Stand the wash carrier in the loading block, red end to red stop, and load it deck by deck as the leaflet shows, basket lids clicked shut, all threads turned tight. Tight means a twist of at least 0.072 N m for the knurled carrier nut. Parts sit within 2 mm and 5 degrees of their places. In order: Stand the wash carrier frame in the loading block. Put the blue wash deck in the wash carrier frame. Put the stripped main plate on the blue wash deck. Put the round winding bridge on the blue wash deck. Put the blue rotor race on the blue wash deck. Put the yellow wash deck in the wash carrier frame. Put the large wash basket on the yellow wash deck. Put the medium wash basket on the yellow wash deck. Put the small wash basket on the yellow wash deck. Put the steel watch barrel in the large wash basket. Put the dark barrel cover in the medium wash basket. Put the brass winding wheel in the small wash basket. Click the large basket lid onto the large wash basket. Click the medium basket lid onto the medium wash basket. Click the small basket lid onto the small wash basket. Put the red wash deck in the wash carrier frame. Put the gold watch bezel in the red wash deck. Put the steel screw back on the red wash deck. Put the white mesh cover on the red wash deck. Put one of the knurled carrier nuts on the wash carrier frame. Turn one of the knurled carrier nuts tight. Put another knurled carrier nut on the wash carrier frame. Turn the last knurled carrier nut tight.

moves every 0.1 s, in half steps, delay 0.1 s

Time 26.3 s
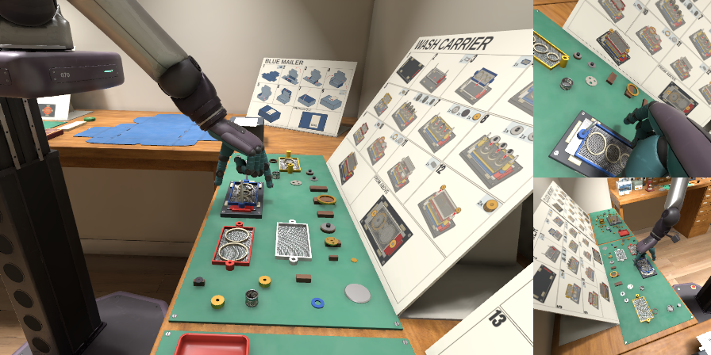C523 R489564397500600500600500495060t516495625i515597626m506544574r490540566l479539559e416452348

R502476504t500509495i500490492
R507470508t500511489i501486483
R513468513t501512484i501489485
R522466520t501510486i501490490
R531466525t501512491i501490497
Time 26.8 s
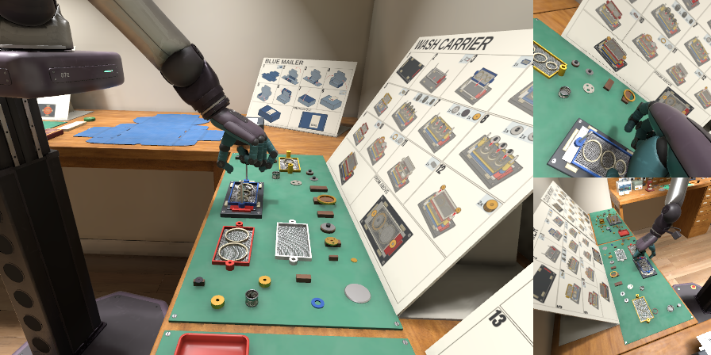C523 R491559398500600500600500495032t516513612i516577609m506544574r490540566l479539559e417447351

R539466531t500510497i500495500
R544468535t500505499i500495500
R547474540500502500500i500498500e541486538
R552482541
R553492543t500501500
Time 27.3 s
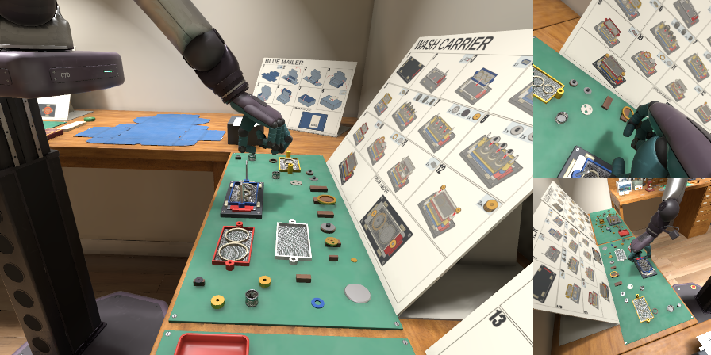C523 R500553405500600500600500494018t517523606i517569608m506544574r490540566l479539559e424440359

R553500543t500499500i500498499
R552510541t500503499i501496498m500500498r500500499l500500499
R548522539t500501500i500499500m500500501r499500500l500500501
R544534535498502499500t500504499i500497499m500500499r500500499l500500499
R539542531t500501501i499502501m500500501r500500501l500500501e546556516
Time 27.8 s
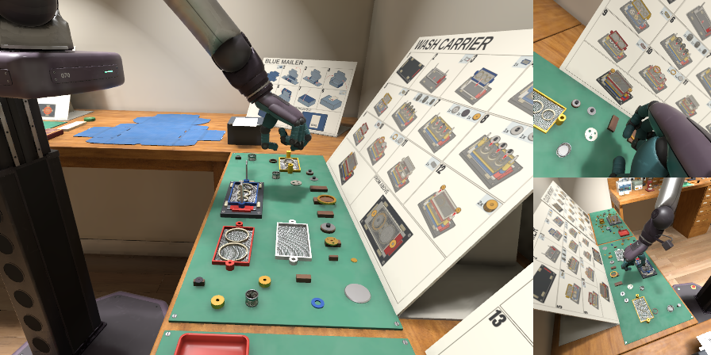C523 R511554413500600500600500494015t517525606i517566607m506543574r490540565l479539559e435442366

R532550528i500502501
R524552522
R517552517
R512550510
R508546506
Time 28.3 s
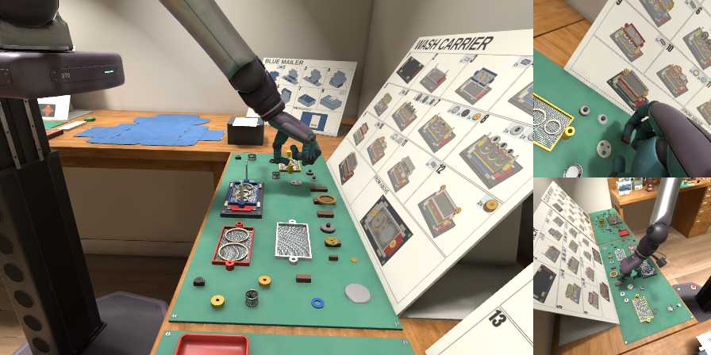C523 R518565419500600500600500493015t517526607i517568608m506544574r490540566l479539560e443454370

R505540504
R502532501
R499528502
R499520502e504528495
R499516502e503520497
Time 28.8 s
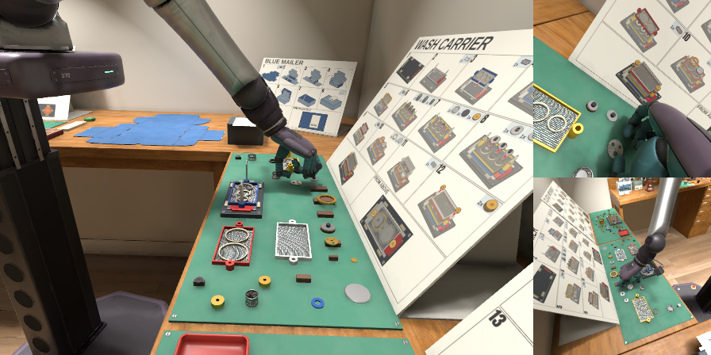C523 R519573419500600500600500493015t517526607i517568608m506544574r490540566l479539560e447461371

Re499516494
hold
R497500500
hold
hold
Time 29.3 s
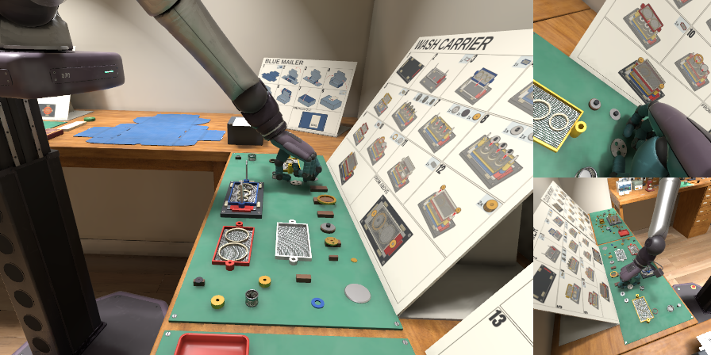C523 R519575420500600500600500493015t517526607i517568608m506544574r490540566l479539560e447464370

R497502497
R497506497
R497510497502502501500
R497510500
R497506500
R497504500
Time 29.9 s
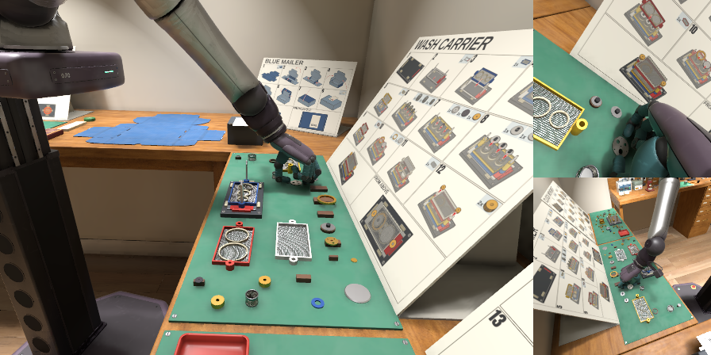C523 R519577419500600500600500493015t517526607i517568608m506544574r490540566l479539560e447465370

hold
Rt501505500i500495501
hold
hold
Rt500499500i500499500
Rt500501499i500498499m500500499r500500498l500500499
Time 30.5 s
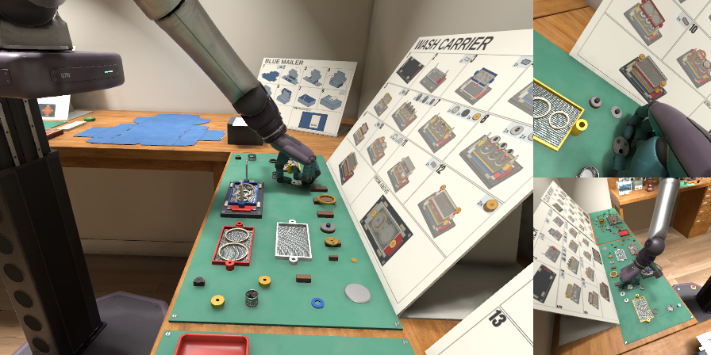C523 R519577419500600500600500492011t517528607i517565608m506543574r490540566l479539560e447466370

Rt500502498i500496498m500500497r500500497l501500497
Rt501503499i501496499
Rm500500497r500500497
R496498499t500503499m500500497r500500497l500500497
R497492500m500500497
R497484500m500500497r500500497
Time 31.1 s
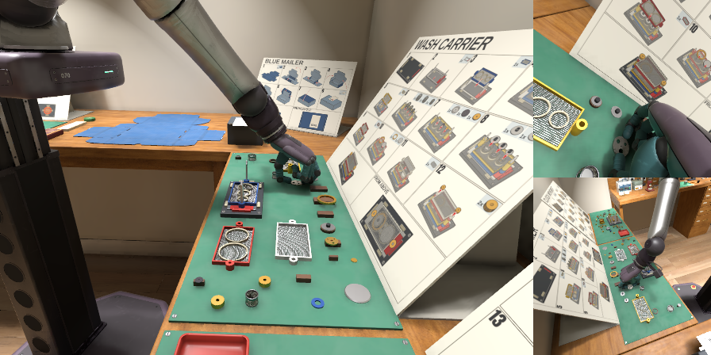C523 R519577419500600500600500492011t517528606i518565607m506544569r490540562l479539556e447466370

R497476500m500500497r500500497l500501498
R497476500
R497484500m500501498r500501498
hold
R498496499m500501498l500501499
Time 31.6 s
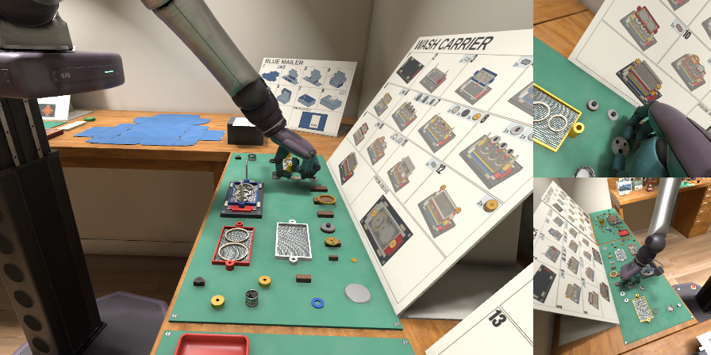C523 R519573419500600500600500492011t517528607i518565608m506544566r490541558l479540553e446462370

Rr499501499
hold
R497496500
R494488498
R489476494
R476462486
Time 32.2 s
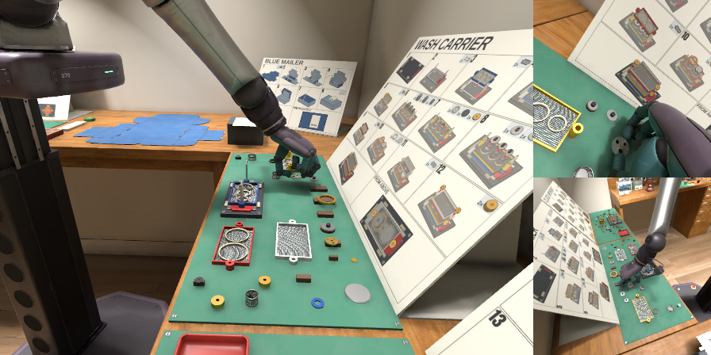C523 R518572419500600500600500492012t517528607i518565608m506545564r490542557l478541552e446461370

R458452476
R436444464e446446462
R421440455
R408448449
R403462445
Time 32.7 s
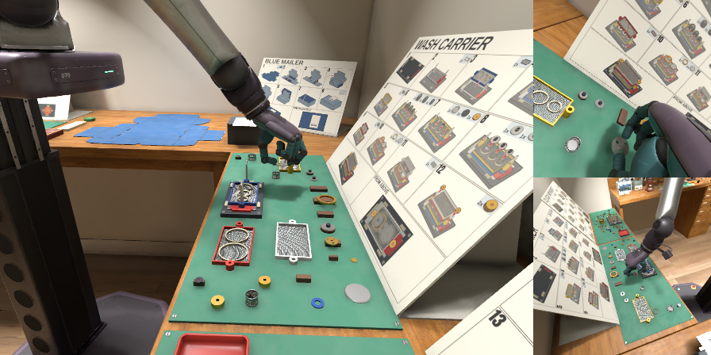C523 R507561413500600500600500492012t517528607i518565608m506545564r490542557l478541552e437451364

R408494449e424488444
R420524456e438522443
R441548468e462550452
R462558480e483560466
R480554489e498556480
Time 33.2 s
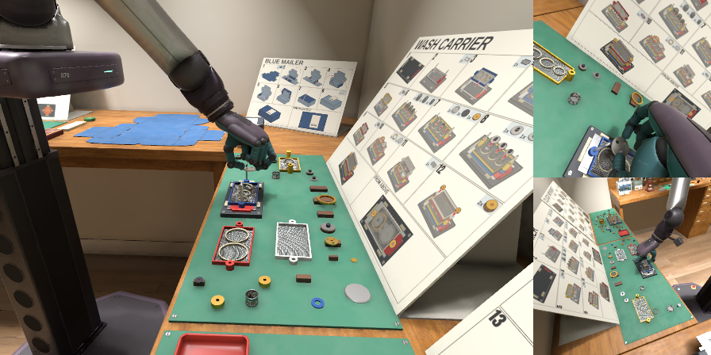C523 R491563403500600500600500492012t517528607i518565608m506545564r490542557l478541552e423450353

R490544497
R496526499
hold
R499502502
hold
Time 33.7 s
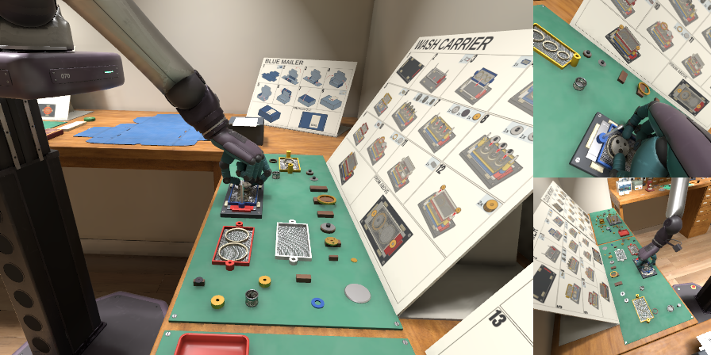C523 R489571402500600500600500492012t517528607i518565608m506545564r490542557l478541552e423458350

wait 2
R499500502498498499500
R497500503
R497502503
R499504502
hold
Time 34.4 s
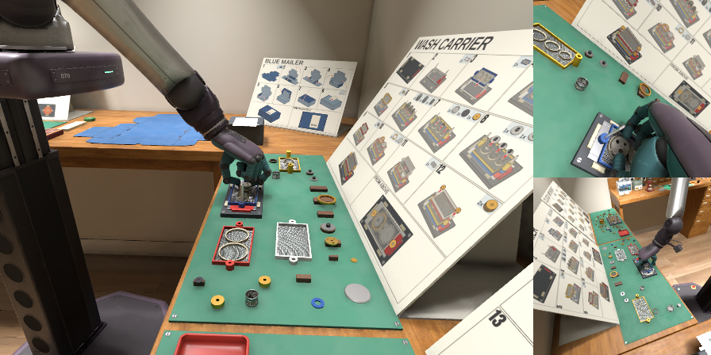C523 R489571403500600500600500493012t517528607i518565608m506545564r490542557l478541552e423459350

Ri500497499r500501500
R497500500t500501500i500499500r500501500
Rt500499500i500501500r500499500
Rt500497500i500502500r500499500
hold
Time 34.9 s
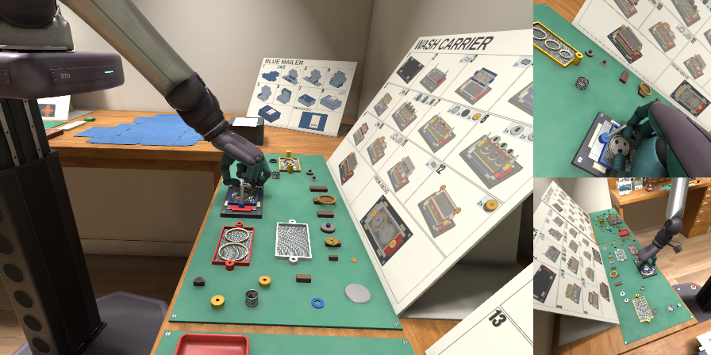C523 R489572403500600500600500493012t517528607i518565608m506545564r490542558l478541552e423459350

Rt500499500i500502500m500499504r500500502l500499502
Rm500500506r500498503l500500503
Rm500500506r500499506l500499504
Rm500500506
hold
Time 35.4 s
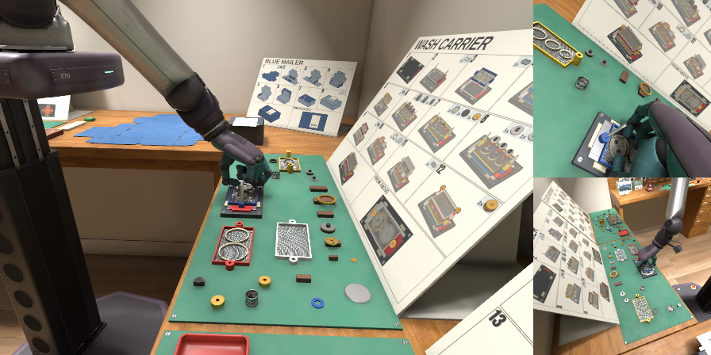C523 R489572403500600500600500493015t517526607i518568608m506544570r490540562l478540556e423459350

Ri499500500m500499503r500500502l500500502
Rr500500502
Rm500500501
R500492500l501500501
R503482497501504498500r500500501
R513470484501510498500t500502499i500498499l501499501
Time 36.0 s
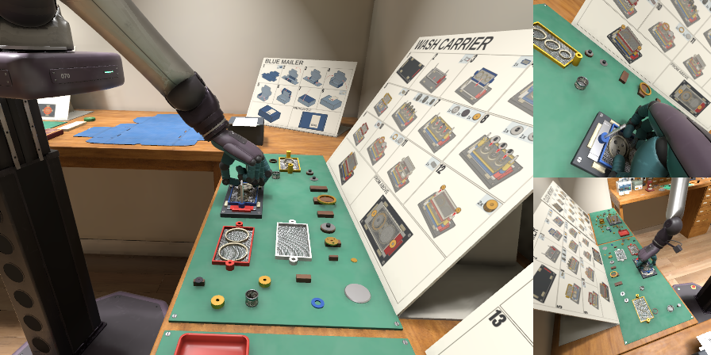C523 R489571403500600500600500493014t517526607i517568608m506544574r490540565l478540558e423459350

R529464464500522500500t500504498i501496498m500500497r500501498l501499499
R548466441500536500500t500502499i500499499m500499500r500501500l500499501e507466516
R565470422500548500500t500503499i500497499m500500498r500501498l500500499e513478516
R577478408500556500500t500502500i500498500m500500497r500500497l500500497e520490516
R582484401500560500500t500502500m500500497r500500497l501501497e527504517
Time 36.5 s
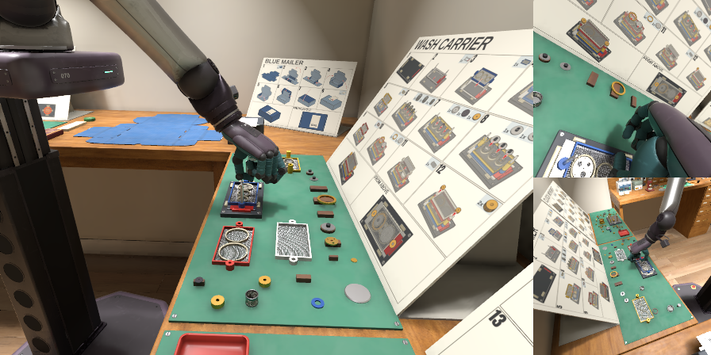C523 R498565392500600500596500471009t517530605i518565606m506543572r490541565l478539558e423453352

R584492398500562500500t500498501i500502501m500500502r500500502l500500502
R584500398500564500500m500500502r500500502l500500502
R583508400500562500500m500500502r500500502
R580516403498560499500m500500502r500500501l500500501e550552524
R572524414498554499500e548562523
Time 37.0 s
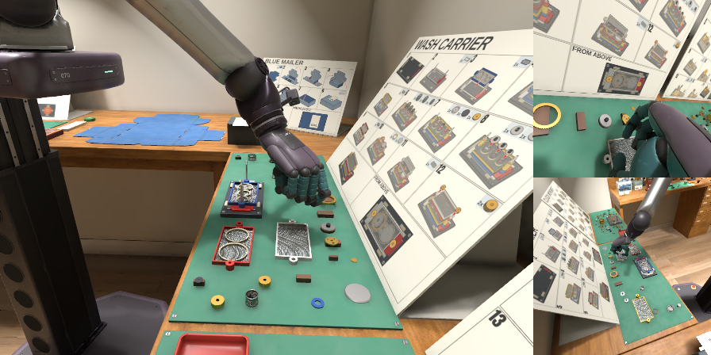C523 R516564370500600501573501431011t517528606i518566607m506543572r490541565l478539558e431456357

R559532427498546499500
R543536447498532499500
R523536468498518499500
R508528486498508499500
R501516496
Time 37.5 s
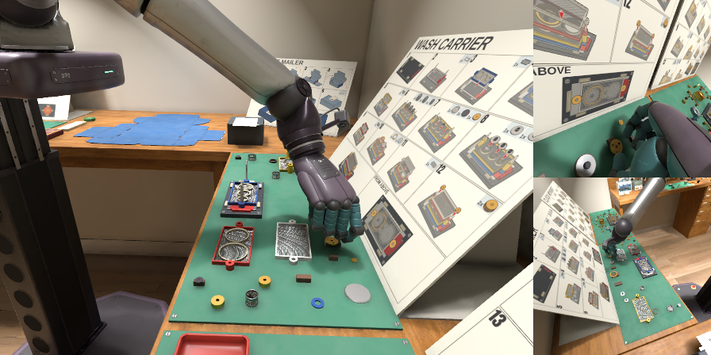C523 R527572357500600501552500415011t517528606i518566607m506543574r490541566l478539559e439468361

hold
R499502502500500500500
hold
hold
R499504502
R499510502499500502500
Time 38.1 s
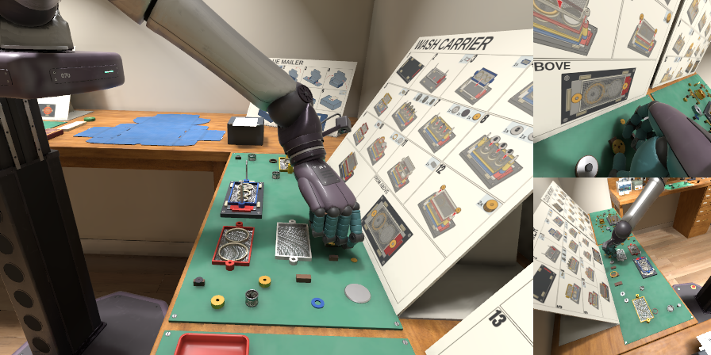C523 R527573357501600500551500414011t517528606i518566607m506543574r490541566l478539559e440470361

R500510500
hold
hold
hold
Rt500505500i500496500
hold
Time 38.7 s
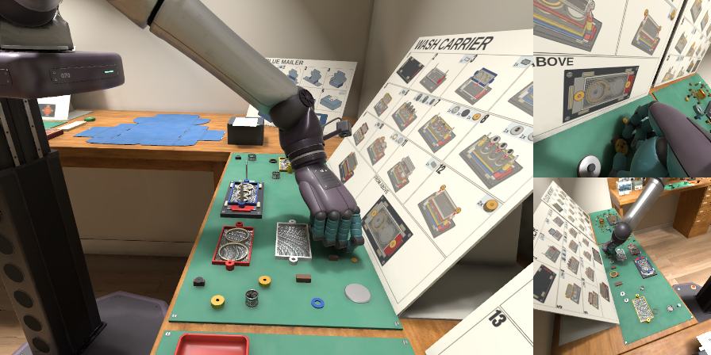C523 R527575357500600500551500414011t517528606i518566607m506543574r490541566l478539559e441471362

Ri500496500
Rt501500500i500500501
Rt500500499i500498499m500500499
Rt501501498i501496498m500500497r500500497l501500497
Rt500501499i501497498
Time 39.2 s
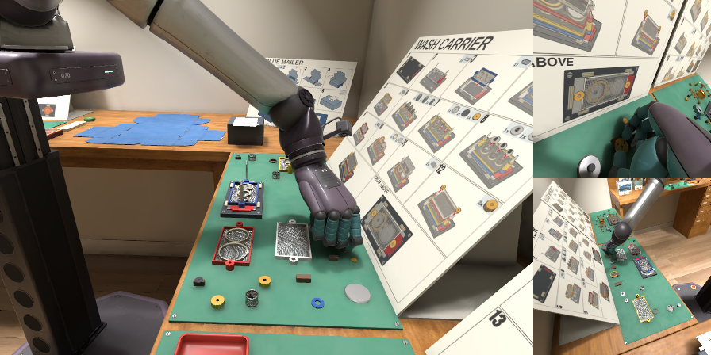C523 R527575357500600500551500414007t518531606i518563608m506543574r490541566l478539559e441471362

Ri500498499m500500497r500500497
Rm500500497r500500497l500501498
R499492502r500501498
R499484502m500501498
R499476502
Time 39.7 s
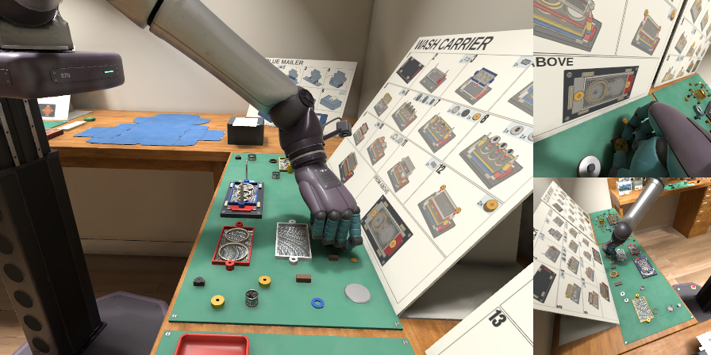C523 R527575357500600500551500414007t518531606i518563607m506543569r490541561l478540555e441471362

R497474500
R497480500
hold
hold
hold
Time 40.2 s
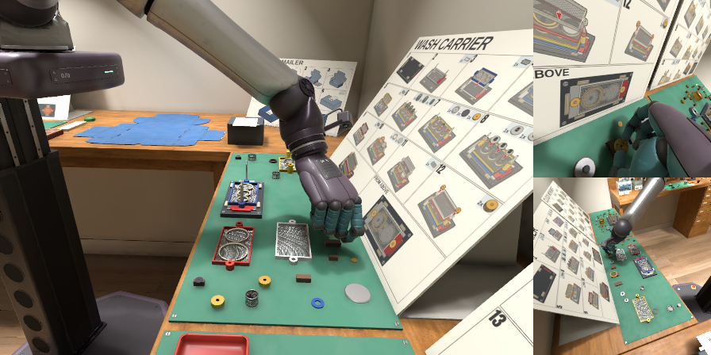C523 R527571357500600500552500414007t518531606i518562607m506544568r490541561l478540555e440468362

R495488503
R490476510
R474464523500502500500
R459460539
R438460558e478452492
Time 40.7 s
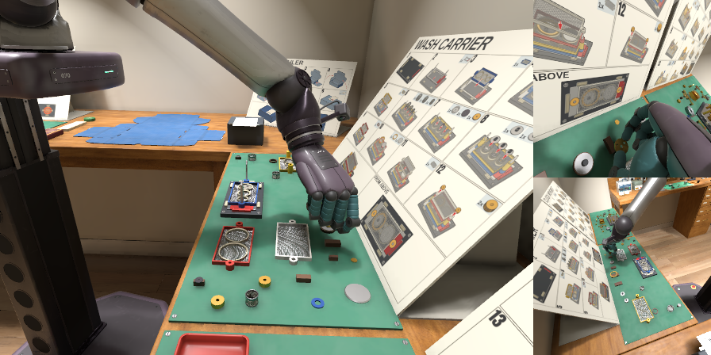C523 R525567359500600500551500414007t518531606i518562607m506544568r490541561l478540555e439465361

R424466572500502500500e477450494
R412472584e480456497
R409480588502502501500
R407488590502504501500t499502499i500497499r500500499
R407494590m500500499l500500499
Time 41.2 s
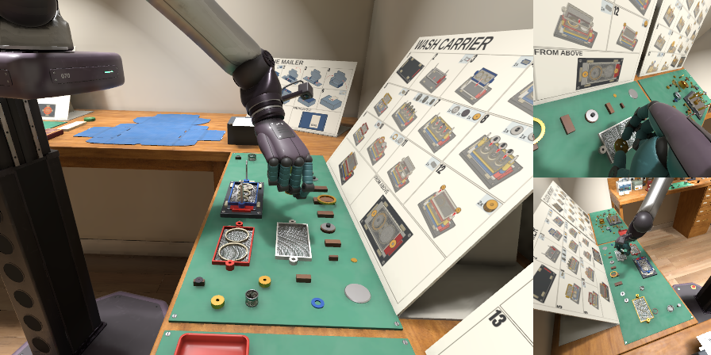C523 R509561376500600500550500413007t518531606i518562607m506544568r490541561l478540555e435454360

R410500587t500503499i501496499r500500498e504488508
R415506581500502500500m500500498r500501498l500501498
R428514568m500500498
R443520555t500504498m500500498r500501498
R464530535t500503499i500497499r500500499
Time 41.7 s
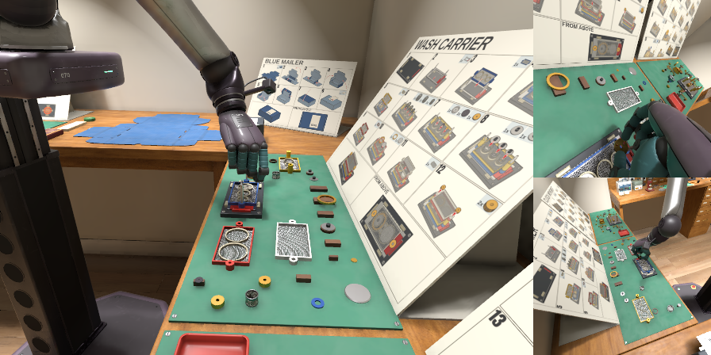C523 R491562393501600500548500412007t517531607i518562608m507544566r490542559l478541553e436451362

R479538519t500502499i500498499m500500501r500500501
R491540505l501499501
R496536502m500500502
R497522500r500499501
R497512500
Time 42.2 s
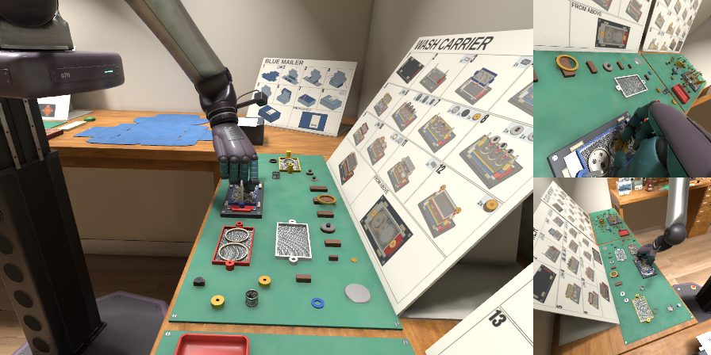C523 R488569396500600500548500412007t517531607i518562608m506544567r490542559l479540554e439456364

hold
hold
hold
R501500498
hold
R501502498
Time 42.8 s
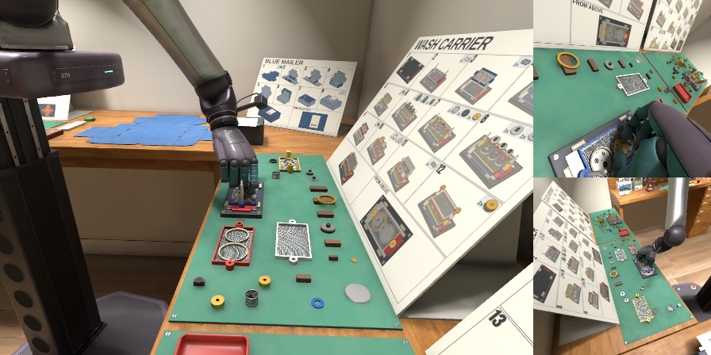C523 R488570396500600500548500412007t517531607i518562608m506544567r490541560l479540554e440458364

R500504500
hold
Rl500500501
Rt500501500i500499500l500500501
Rt500499500i500501500l500500499
Rt500497501i500503500l500500499
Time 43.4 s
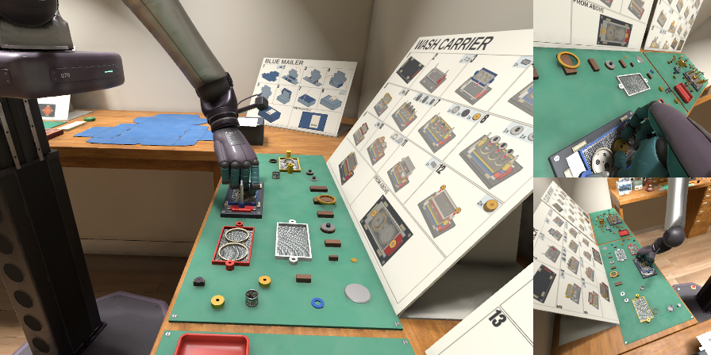C523 R489571396500600500548500412007t517531607i518562608m506544567r490541560l479540555e440458364

Rt500497500
Rt500498500m500500502r500500502l500500502
Rt500500499m500499504r500499503l500499504
Rm500499505r500499505
Rm500500504r500499503l501499503
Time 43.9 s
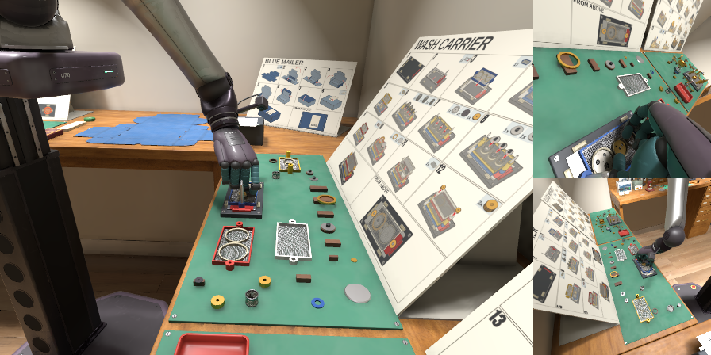C523 R489571396500600500548500412011t517528607i518565608m506544569r490541561l478540555e440458364

Rm500500503r500500502
Rr500500502l501500502
Rl500500501
Rl500500501
R498492499
R498480499
R501462493t501502500i500499500e482476491
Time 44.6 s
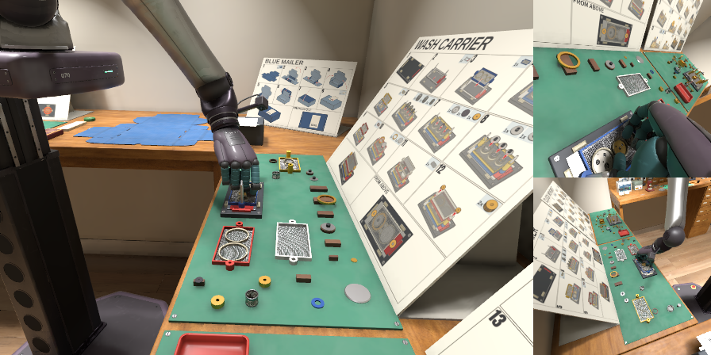C523 R489571396500600500548500412010t517529606i518565608m506543574r490540566l479539559e440458364

R506444479500498500500t500504499i500496499m500500498r500500498l500501498
R515438453500494500500t501501500i500499500m500500501r499500500l500501500
R527444424500488500500t500503499i500497499m500500498r500501498l500500499
R537460399500484500500t500499501i500501501m500500502r500500501l500500501e441464465
R544478384500482500500e443482462
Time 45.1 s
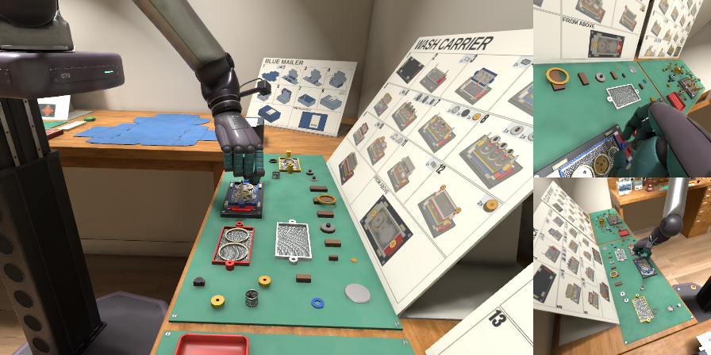C523 R491561389500600500551500414007t518531606i518563607m507543573r490540565l479540559e433449361

R546496378500480500500e450498463
R546508375500480500500e459510467
R548516377500480500500e470520471
R548520377500482497500e477526474
R546526378500482497500e486536476
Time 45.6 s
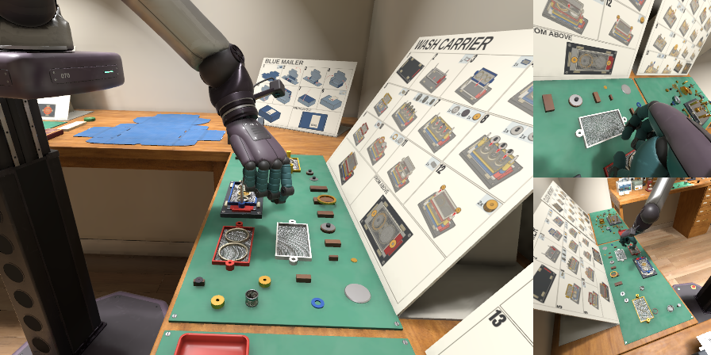C523 R501560364499600501563501422008t517530607i518564608m507543575r490540566l478540559e423449354

R545530380500480497500e492544478
R544534381500482500500e499552482
R543536386498482499500
R538540398498484499500
R532540415500486497500
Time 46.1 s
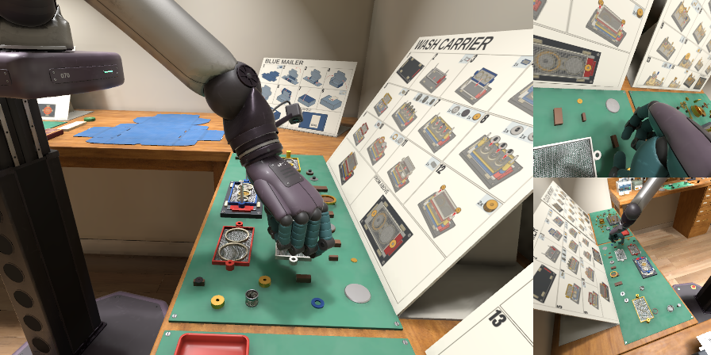C523 R511567338499600501573501431008t517530607i518564608m507543575r490540566l478540559e422457350

R525540440498490499500
R515538466
R506530487
hold
hold
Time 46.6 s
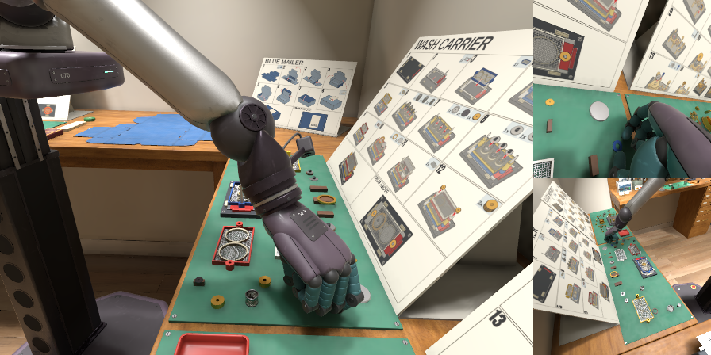C523 R516575325499600500577501437008t517530607i518564608m507543575r490540566l478540559e424468349

hold
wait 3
R500498503
hold
hold
hold
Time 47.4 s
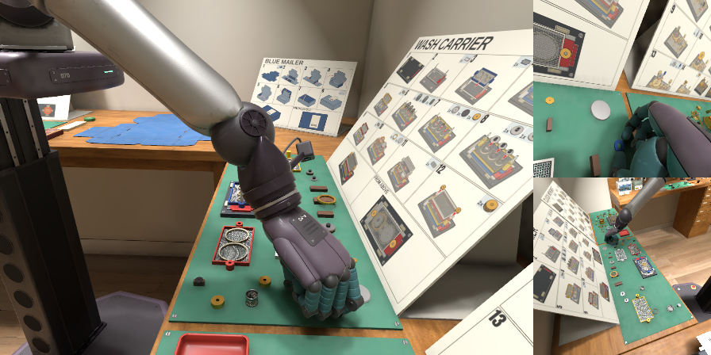C523 R516576325499600500577500436008t517530607i518564608m507543575r490540566l478540559e425468349

R500500503501498498500
R500502503
R500504503
R500506503
hold
hold
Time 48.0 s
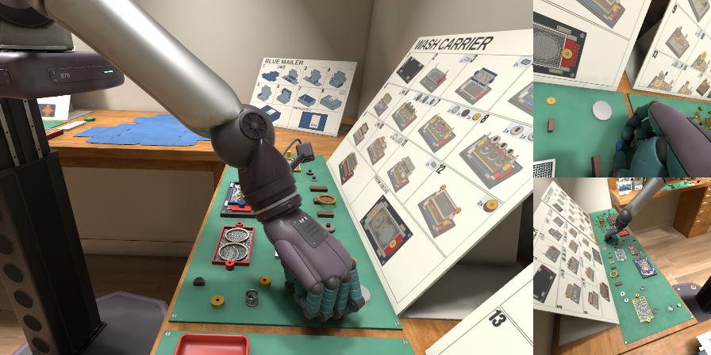C523 R517577325500600500578500437008t517530607i518563608m507543575r490540566l478540559e425469349

hold
Rt500505499i500495500
hold
Rt500505500
Ri500496500
Rt500499499i500498499m500500499
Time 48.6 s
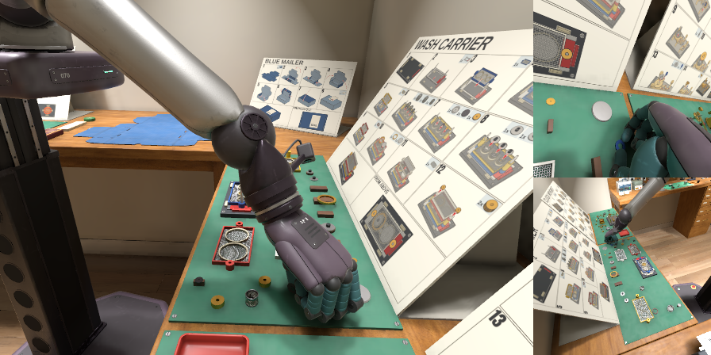C523 R517577325500600500578500437003t517534606i518560608m507543575r490540566l478540559e425469349

Rt501501498i501496498m500500497r500500497l500500498
Rl501500497
Rt501504498m500500497r500500497
R497498503m500500497r500500497l501501498
R497492503m500500497r500500497l500500498
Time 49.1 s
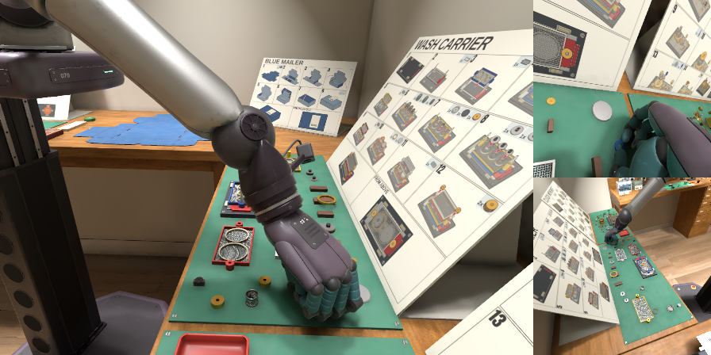C523 R517577325500600500578500437003t518533606i519559607m507543571r490540563l479540557e425469349

R497484503m500500497l500500498
R497474503m500500497r500500497l500500498
R499474502t500503499i500497499m500500497r500501498l500501498
Rt500501499i500498499m500501498
Rm500501500r499502500
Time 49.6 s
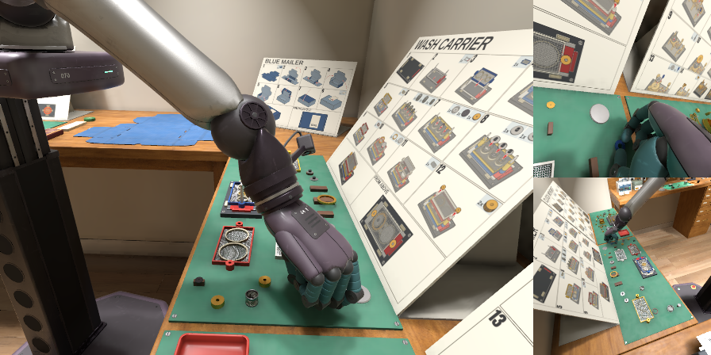C523 R517573326500600500578500437003t518533606i518559608m507543566r491540559l479541553e424467349

Rl500500501
Rm500500502r500501501
hold
R496496502
R495486506500496500500
R493472512500492500500
R484458533500480500500
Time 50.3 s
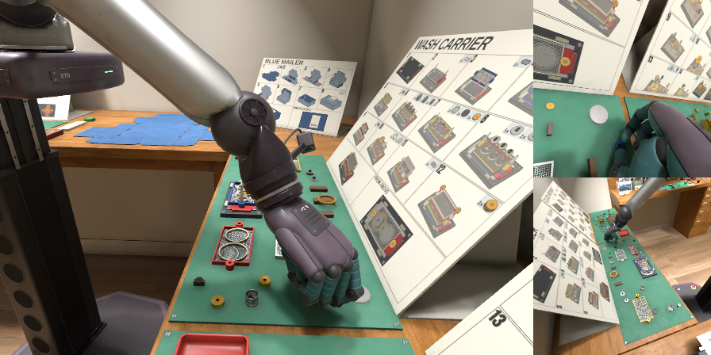C523 R517572326500600501578500437003t518533606i518559608m507544568r490542560l478541554e424466349

R475450554500464500500e460452489
R462448582500448500500e449444487
R454450599500436500500e444448486
R450456611500428500500
R450462611501428498500t500502499i501497499
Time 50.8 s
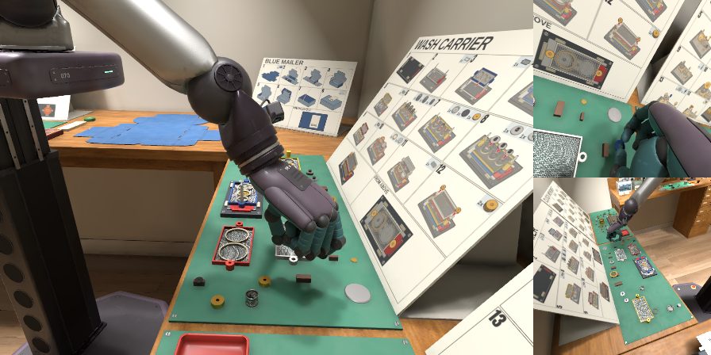C523 R511563338500600500592500461003t518533606i518559608m507544568r490542560l478541554e416456347

R457472596501438498500i501496499m500500499
R466482575501450498500t500503499r499500499
R472488560500460500500m500500498l500500499
R477494558502466501500t500504499i501495498r500500498e439580461
R482492542500476500500t500503499i500497498r500500499e431614458
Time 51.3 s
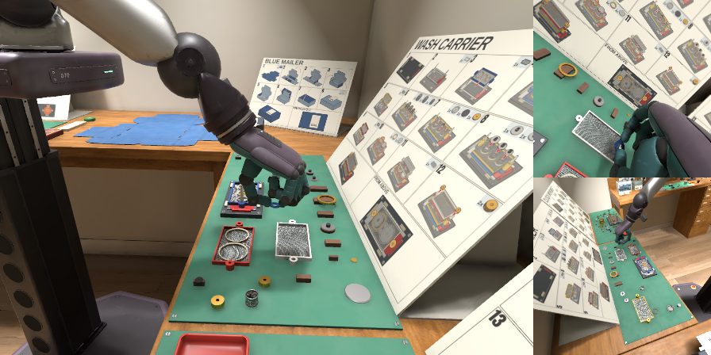C523 R503557356500600500600500503003t518533606i519559608m507544567r490542559l478541554e404454343

R488492521e444600468
Rm500500501r500500501
Rl501500501
hold
Rm500500501r500500501
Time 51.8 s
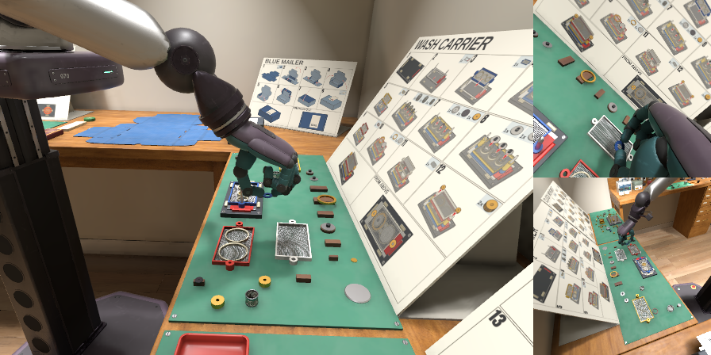C523 R501556361500600500599500514003t518533607i518559608m507544566r490542559l478541553e395469337

hold
R496498505501502496500
R494496511501506493500
R488492521503510487500
R481488531502512481500
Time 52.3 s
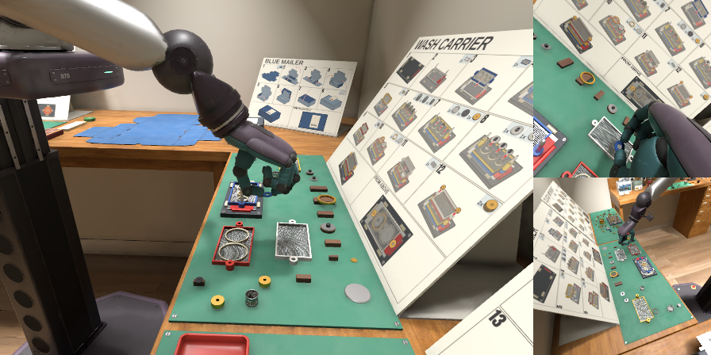C523 R501556362503600500599497512003t518533607i518559608m507544567r490542560l479541554e394469337

R476486542503506474500
R473484550504500473500
R472486554504488473500
R471488559504478475500
R472494560502464481500e493460502
